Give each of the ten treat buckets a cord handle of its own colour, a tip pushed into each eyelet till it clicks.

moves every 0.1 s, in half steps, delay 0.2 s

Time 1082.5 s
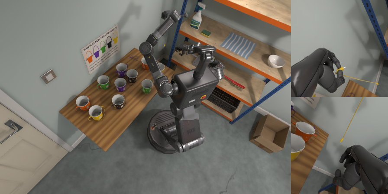C559 R599788551481597517426475563011t518528606i518565608m507543574r490540566l479539560e692788512 L557712559492595530524531408000t518464607i519446608m507455563r490457556l478458551e518715475

Lt502490495i503513490 B483498573
B484498569
B486498563
B488498555
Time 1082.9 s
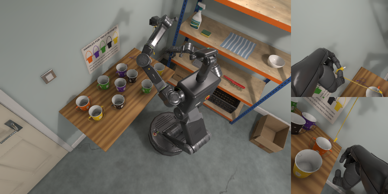C559 R572788538477597511413475542011t518528606i518565608m507543574r490540566l479539560e670788525 L530712535485595527547531417000t518464607i519446608m507455563r490457556l478458551e513715440

B490499545
B492499535
B494499524
B497500512
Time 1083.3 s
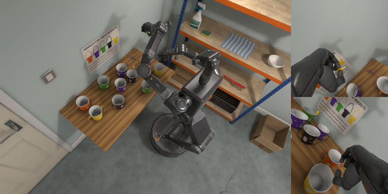C559 R558788526476597507407475528011t518528606i518565608m507543574r490540566l479539560e658788529 L516712517481595525559531425000t518465607i519446608m507455563r490457556l478458551e515715423

hold
hold
hold
hold
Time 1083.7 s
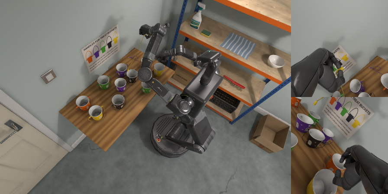C559 R556788524475597507407474525011t518528606i518565608m507543574r490540566l479539560e656788530 L514712513480595524561531427000t518465607i519446608m507455563r490457556l478458551e515715420

hold
hold
L500498496
hold
